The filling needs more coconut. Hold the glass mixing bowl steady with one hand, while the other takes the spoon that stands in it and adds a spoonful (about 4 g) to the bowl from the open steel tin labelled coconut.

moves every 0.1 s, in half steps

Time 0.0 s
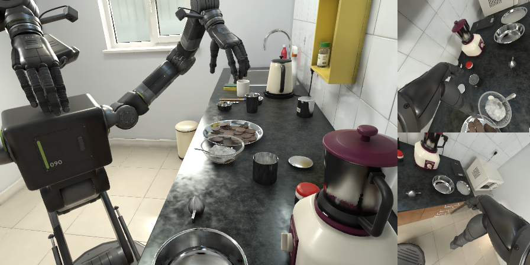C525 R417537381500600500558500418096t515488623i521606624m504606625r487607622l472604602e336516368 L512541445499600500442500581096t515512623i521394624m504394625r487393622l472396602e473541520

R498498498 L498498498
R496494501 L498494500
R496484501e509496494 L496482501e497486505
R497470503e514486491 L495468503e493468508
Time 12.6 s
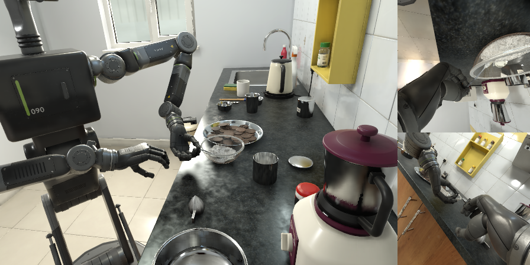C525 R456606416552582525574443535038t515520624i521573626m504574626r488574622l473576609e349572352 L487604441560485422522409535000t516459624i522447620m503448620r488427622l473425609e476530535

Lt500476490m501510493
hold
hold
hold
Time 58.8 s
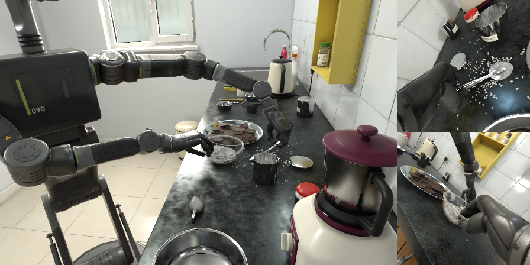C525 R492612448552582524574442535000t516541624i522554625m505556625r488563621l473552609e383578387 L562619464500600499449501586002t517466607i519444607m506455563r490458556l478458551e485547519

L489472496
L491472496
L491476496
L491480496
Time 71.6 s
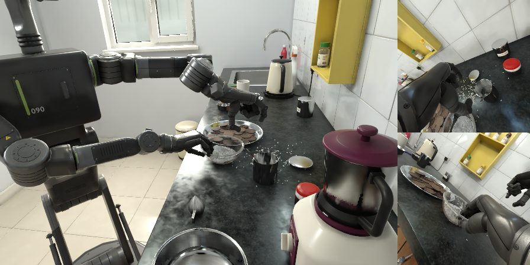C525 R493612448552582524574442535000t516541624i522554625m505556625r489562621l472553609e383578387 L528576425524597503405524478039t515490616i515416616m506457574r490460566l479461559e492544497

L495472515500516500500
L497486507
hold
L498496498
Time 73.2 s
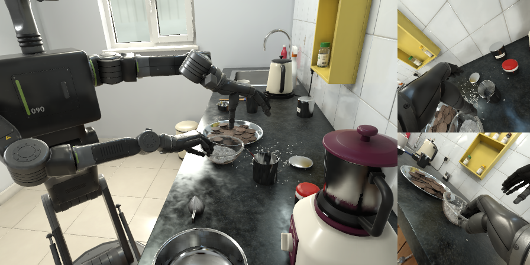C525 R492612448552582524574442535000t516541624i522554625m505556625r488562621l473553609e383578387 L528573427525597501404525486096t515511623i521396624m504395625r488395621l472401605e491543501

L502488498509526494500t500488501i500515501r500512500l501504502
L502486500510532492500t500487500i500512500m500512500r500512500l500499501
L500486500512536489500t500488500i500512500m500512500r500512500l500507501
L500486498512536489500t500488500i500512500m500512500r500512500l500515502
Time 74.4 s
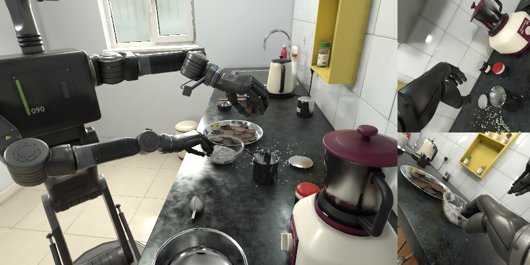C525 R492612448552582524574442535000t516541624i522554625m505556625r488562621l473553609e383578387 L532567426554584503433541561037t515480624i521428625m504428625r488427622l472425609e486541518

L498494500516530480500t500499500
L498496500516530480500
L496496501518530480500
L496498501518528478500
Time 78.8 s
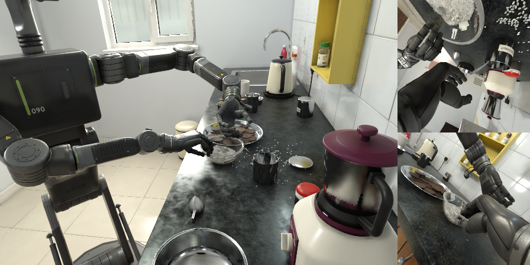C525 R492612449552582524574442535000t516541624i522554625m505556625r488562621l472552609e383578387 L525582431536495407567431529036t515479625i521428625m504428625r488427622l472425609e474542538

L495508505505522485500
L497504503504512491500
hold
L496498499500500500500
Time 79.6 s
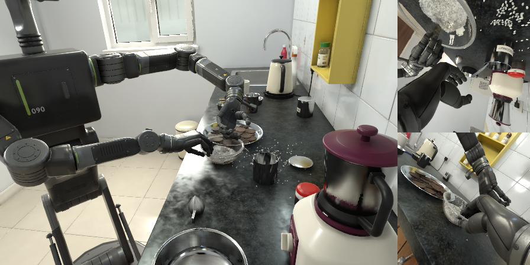C525 R492612449552582524574442535000t516541624i522554625m505556625r488562621l472552609e383578387 L524583432528495404565427523036t515479625i521428625m504428625r488427622l472425609e475541537

hold
hold
hold
hold
hold
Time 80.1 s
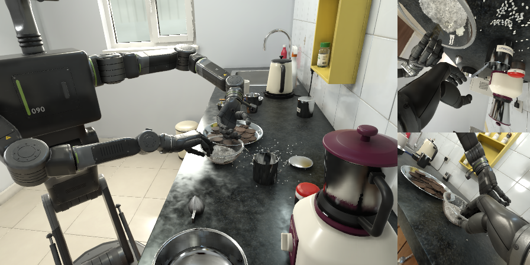C525 R492612449552582524574442535000t516541624i522554625m505556625r488562621l472552609e383578387 L524583432528495404565427523036t515479625i521428625m504428625r488427622l472425609e475541537

hold
hold
hold
hold
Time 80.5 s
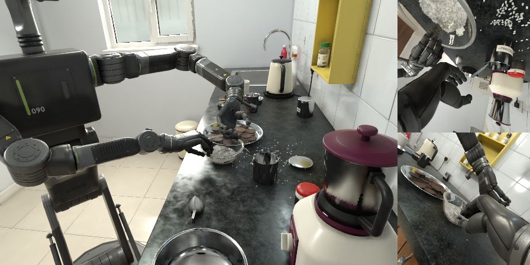C525 R492612449552582524574442535000t516541624i522554625m505556625r488562621l472552609e383578387 L524583432528495404565427523036t515479625i521428625m504428625r488427622l472425609e475541537

L500502498
L499508496502500498500
L499516494
L500524492502498498500
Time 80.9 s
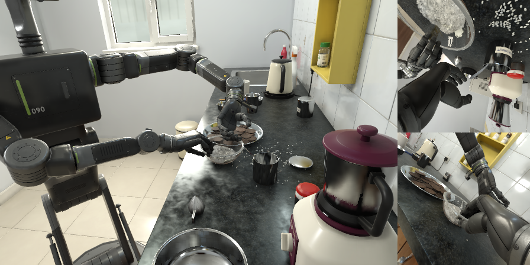C525 R492612449552582524574442535000t516541624i522554625m505556625r488562621l472552609e383578387 L524585431528495404564427523036t515479625i521428625m504428625r488427622l472425609e475541536

L502530491501496496500
L500530492
L500530492502498498500
L500528492502496498500
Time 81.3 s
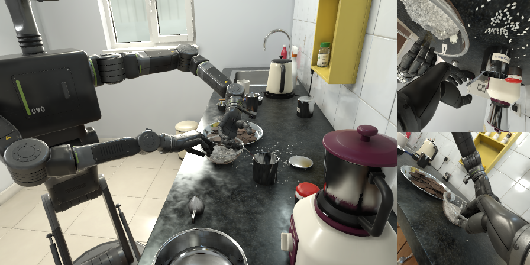C525 R492612449552582524574442535000t516541624i522554625m505556625r488562621l472552609e383578387 L525592430530495405562425523036t515479625i521428625m504428625r488427622l472425609e477542533

L501520494
L499512496502498498500
L498506498
hold
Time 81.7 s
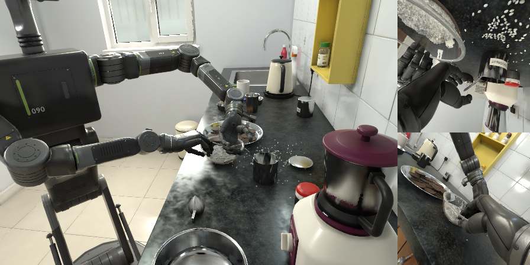C525 R492612449552582524574442535000t516541624i522554625m505556625r488562621l472552609e383578387 L526596429531495405561424524036t515479625i521428625m504428625r488427622l472425609e478542532

hold
L498496498
hold
hold
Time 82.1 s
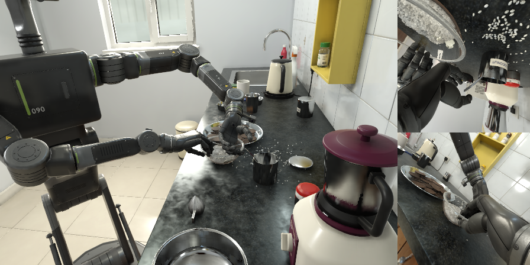C525 R492612449552582524574442535000t516541624i522554625m505556625r488562621l472552609e383578387 L526596429531495405561424524036t515479625i521428625m504428625r488427622l472425609e478542532

L498496498
hold
L498496498
hold
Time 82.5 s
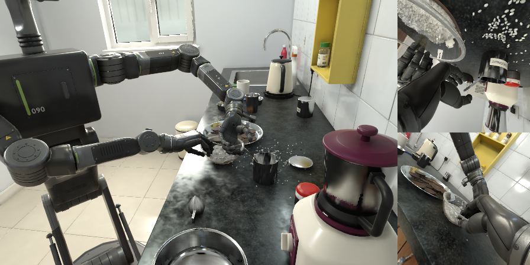C525 R492612449552582524574442535000t516541624i522554625m505556625r488562621l472552609e383578387 L526596429531495405561424524036t515479625i521428625m504428625r488427622l472425609e478542532

hold
hold
hold
hold
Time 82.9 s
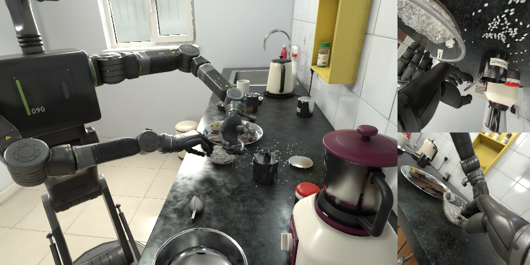C525 R492612449552582524574442535000t516541624i522554625m505556625r488562621l472552609e383578387 L526595429531495405561424524036t515479625i521428625m504428625r488427622l472425609e478542532

hold
hold
hold
hold
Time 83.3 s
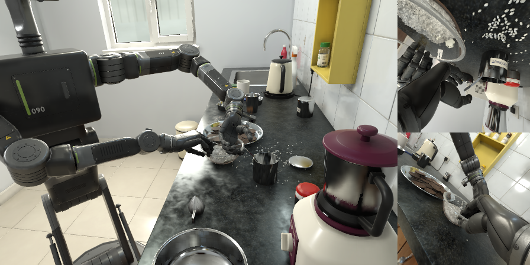C525 R492612449552582524574442535000t516541624i522554625m505556625r488562621l472552609e383578387 L526595429531495405561424524036t515479625i521428625m504428625r488427622l472425609e478542532

L499498494
L502500489
L505504485
L506506482
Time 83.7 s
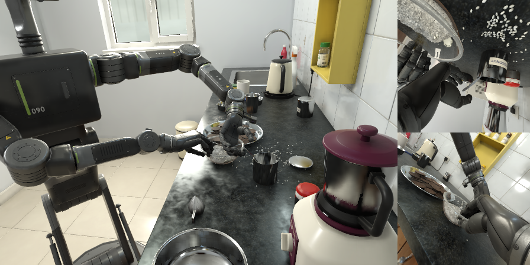C525 R492612449552582524574442535000t516541624i522554625m505556625r488562621l472552609e383578387 L526596427531495405561424524036t515479625i521428625m504428625r488427622l472425609e480542530

L506506480498500500500
L504504483
L503504485
L501502487
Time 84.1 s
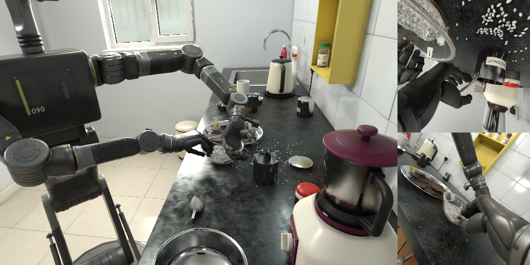C525 R492612449552582524574442535000t516541624i522554625m505556625r488562621l472552609e383578387 L528597424531495405561425524036t515479625i521428625m504428625r488427622l472425609e482542526

L502502489
hold
L499498496
hold
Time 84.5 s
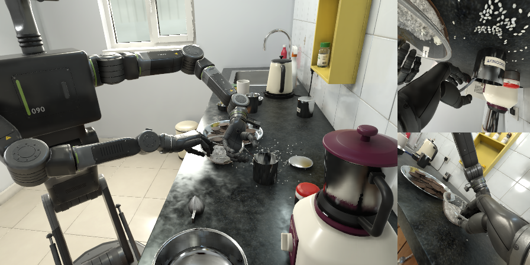C525 R492612449552582524574442535000t516541624i522554625m505556625r488562621l472552609e383578387 L528598422531495405561425524036t515479625i521428625m504428625r488427622l472425609e483543525

hold
hold
hold
hold
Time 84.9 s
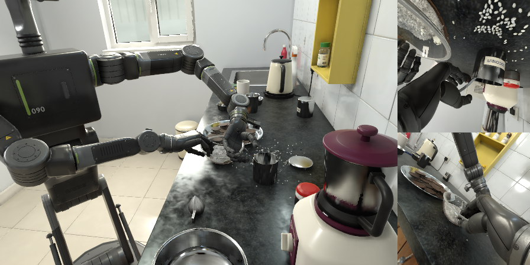C525 R492612449552582524574442535000t516541624i522554625m505556625r488562621l472552609e383578387 L528598422531495405561425524036t515479625i521428625m504428625r488427622l472425609e483543525

L496498501
hold
L498498500
hold
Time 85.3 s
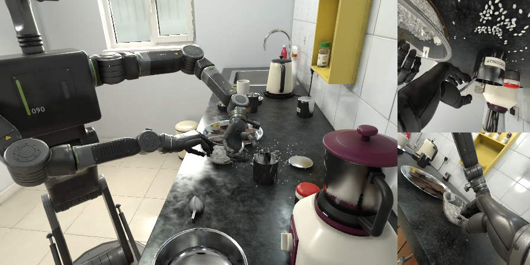C525 R492612449552582524574442535000t516541624i522554625m505556625r488562621l472552609e383578387 L528598422531495405561425525036t515479625i521428625m504428625r488427622l472425609e483543525

hold
hold
hold
Lt500485500i501506501m500506501
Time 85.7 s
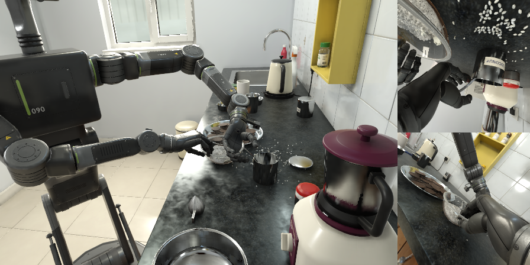C525 R492612449552582524574442535000t516541624i522554625m505556625r488562621l472552609e383578387 L528599422531495405561425525036t515479625i521428625m504428625r488427622l472425609e483543525

Lt500483499i501513497m500512496
Lt500483499i501513497m500512496
Lt502484497i500513496m501512495
Li499512496m501510497
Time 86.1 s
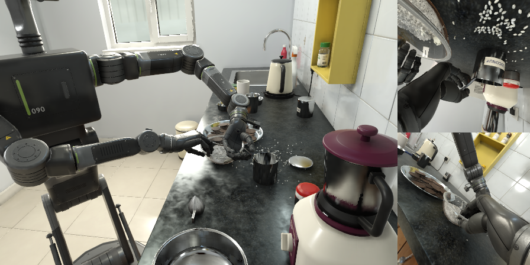C525 R492612449552582524574442535000t516541624i522554625m505556625r488562621l472552609e383578387 L528599422531495405561425524004t515460624i522442623m504440622r488427622l472425609e483543525

Li499512495m501509497
Lt501490497i499512495m500509497
Lt502484494i499511494m500509495
Lt502480492i498511494m500510495
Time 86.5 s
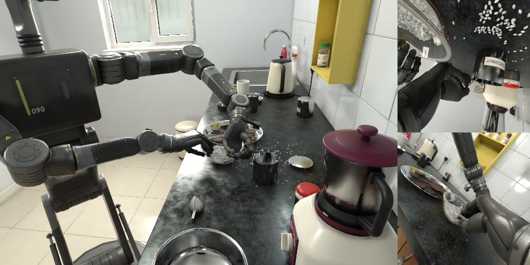C525 R492612449552582524574442535000t516541624i522554625m505556625r488562621l472552609e383578387 L528599422531495405561425524000t516460624i522447621m504448620r488427622l472425609e483543525

Lt502477490m501510493
Lt502476490m501510493
Lm502510493
hold
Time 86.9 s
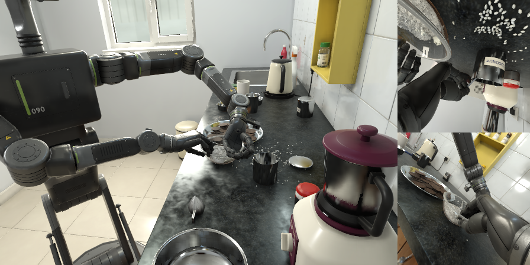C525 R492612449552582524574442535000t516541624i522554625m505556625r488562621l472552609e383578387 L528598422531495405561425524000t516459624i519447621m506448620r488427622l472425609e483543525

hold
hold
hold
hold
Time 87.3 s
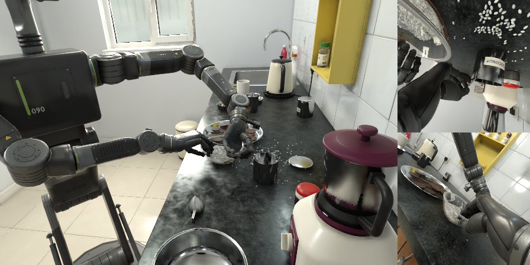C525 R492612449552582524574442535000t516541624i522554625m505556625r488562621l472552609e383578387 L528598422531495405561425524000t516459624i519447621m503449619r488427622l472425609e483543525

hold
hold
hold
hold
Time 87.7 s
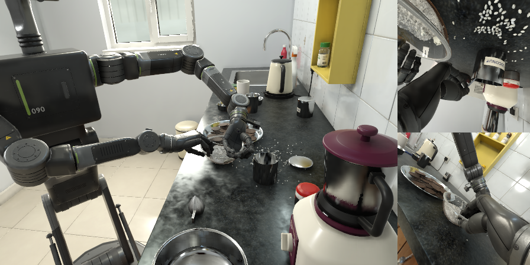C525 R492612449552582524574442535000t516541624i522554625m505556625r488562621l472552609e383578387 L528598422531495405561425524000t516459624i519447621m503449619r488427622l472425609e483543525

hold
hold
hold
hold
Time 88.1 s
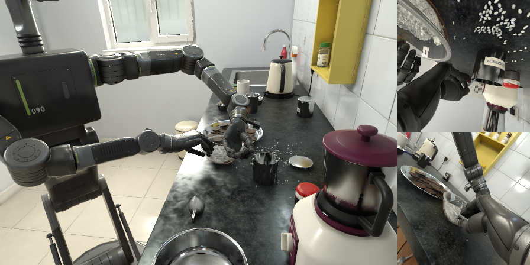C525 R492612449552582524574442535000t516541624i522554625m505556625r488562621l472552609e383578387 L528598422531495405561425524000t516459624i519447621m503449619r488427622l472425609e483543525

hold
hold
hold
hold
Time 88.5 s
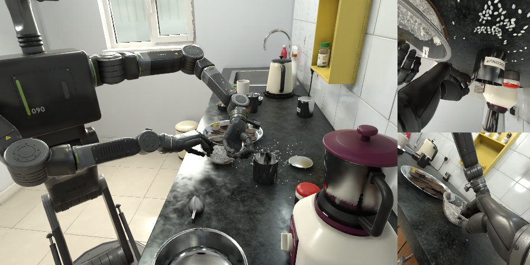C525 R492612449552582524574442535000t516541624i522554625m505556625r488562621l472552609e383578387 L528598422531495405561425524000t516459624i519447621m503449619r488427622l472425609e483543525

hold
hold
hold
hold
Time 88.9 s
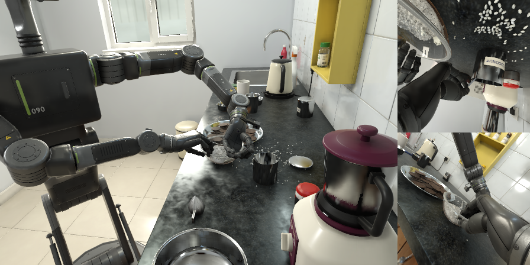C525 R492612449552582524574442535000t516541624i522554625m505556625r488562621l472552609e383578387 L528598422531495405561425524000t516459624i519447621m503449619r488427622l472425609e483543525

hold
hold
hold
hold
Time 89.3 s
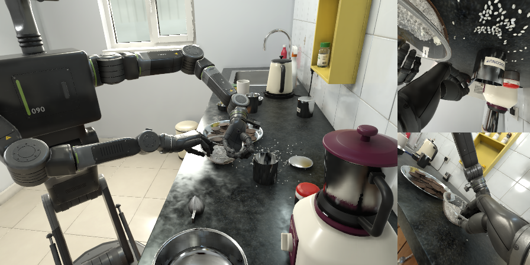C525 R492612449552582524574442535000t516541624i522554625m505556625r488562621l472552609e383578387 L528598422531495405561425524000t516459624i519447621m503449619r488427622l472425609e483543525

hold
hold
hold
hold
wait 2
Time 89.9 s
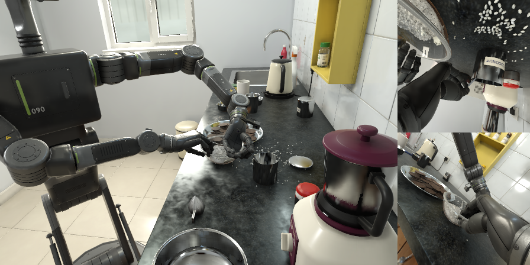C525 R492612449552582524574442535000t516541624i522554625m505556625r488562621l472552609e383578387 L528598422531495405561425524000t516459624i519447621m503449619r488427622l472425609e483543525

hold
hold
hold
L500490500501500506500
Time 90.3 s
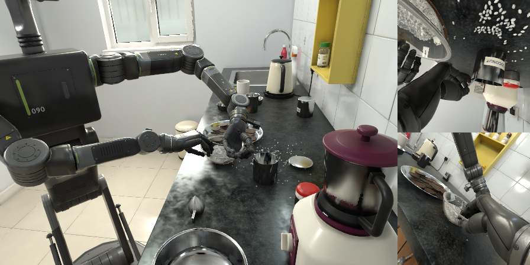C525 R492612449552582524574442535000t516541624i522554625m505556625r488562621l472552609e383578387 L528598422531495405561425524000t516459624i519447621m503449619r488427622l472425609e483543525

L504480501501500512500
L511468502500502520500
L515458501502502528500
L518450500501504533500e512490481
